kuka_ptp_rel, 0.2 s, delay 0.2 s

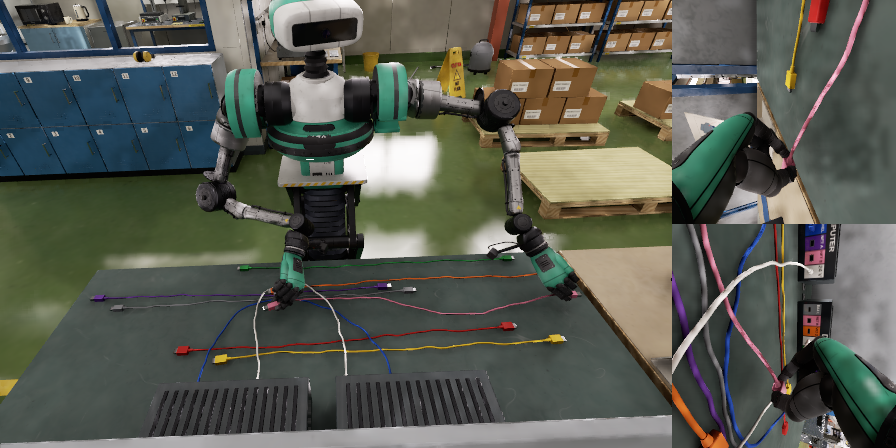R joints 11 28 -56 114 -32 -83 21, 400 -129 45, 29 -64 -71, 91 42 0, 3, tips 15 34 124, 16 59 125, 6 44 64, -10 42 57, -22 41 51. L joints 42 86 -83 89 -5 -33 59, 408 645 47, 7 71 -70, -99 11 1, 2, tips 15 -35 124, 16 -60 125, 7 -44 65, -10 -41 58, -21 -39 53. Torso joints 337. Base. Camera 1079 38 795, -81 0 -59, 2 100 -3

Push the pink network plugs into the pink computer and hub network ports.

R: PTP_REL {A1 -3.11, A2 12.01, A3 3.63, A4 6.38, A5 5.42, A6 8.12, A7 0.19}
R: GRIP(0.0)
R: SET_thumb({thumb_x 0.4, thumb_y 2.0, thumb_z -0.5})
R: SET_index({index_x 0.5, index_y -1.5, index_z -0.8})
L: PTP_REL {A1 -1.37, A2 4.69, A3 -1.19, A4 9.11, A5 -7.99, A6 -0.01, A7 3.16}
L: GRIP(0.0)
L: SET_thumb({thumb_x 0.9, thumb_y -5.6, thumb_z -2.6})
L: SET_index({index_x 1.5, index_y 5.4, index_z -3.0})
L: SET_middle({middle_x 0.0, middle_y -1.0, middle_z -0.4})
L: SET_ring({ring_x -0.5, ring_y -1.4, ring_z -0.7})
L: SET_little({little_x -0.4, little_y -0.9, little_z -0.7})
